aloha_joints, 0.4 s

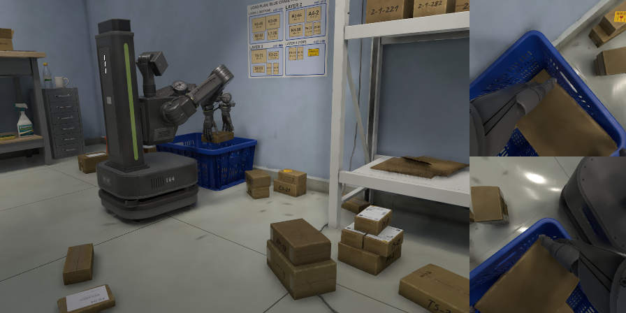R joints 126 13 -123 108 -68 57 67, 472 -10 351, 69 16 -71, -69 -16 -71, 23, tips 58 74 73, 27 106 94, 5 113 100, -17 106 95, -38 90 82. L joints 111 1 -128 54 -44 81 -132, 545 5 353, -70 -12 -71, -70 -11 71, 22, tips 58 -74 73, 26 -106 94, 5 -112 100, -17 -106 95, -38 -89 83. Torso joints 51. Base. Camera -860 -1632 673, 66 72 -22, 73 -68 -3
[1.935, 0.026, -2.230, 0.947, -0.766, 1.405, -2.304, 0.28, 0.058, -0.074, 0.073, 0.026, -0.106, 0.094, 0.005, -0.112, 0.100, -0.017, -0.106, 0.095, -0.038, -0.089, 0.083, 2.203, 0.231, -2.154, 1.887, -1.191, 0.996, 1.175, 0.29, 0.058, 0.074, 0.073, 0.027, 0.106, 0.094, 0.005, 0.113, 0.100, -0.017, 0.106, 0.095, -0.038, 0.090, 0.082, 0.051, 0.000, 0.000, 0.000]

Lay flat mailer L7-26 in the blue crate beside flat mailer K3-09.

[1.933, 0.026, -2.228, 0.956, -0.756, 1.413, -2.292, 0.10, 0.058, -0.074, 0.073, 0.025, -0.096, 0.100, 0.005, -0.111, 0.101, -0.017, -0.104, 0.096, -0.037, -0.082, 0.086, 2.202, 0.229, -2.160, 1.880, -1.207, 0.984, 1.188, 0.10, 0.058, 0.073, 0.073, 0.026, 0.097, 0.099, 0.005, 0.112, 0.101, -0.017, 0.103, 0.096, -0.036, 0.082, 0.087, 0.051, -0.023, 0.059, 0.087]
